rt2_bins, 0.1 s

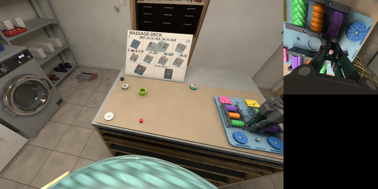R 547 -369 59, 1 0 -100, -99 -17 -1, 14. Camera 125 26 540, 65 23 -73, 34 -94 0

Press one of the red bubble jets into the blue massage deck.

0 128 128 128 128 128 128 235
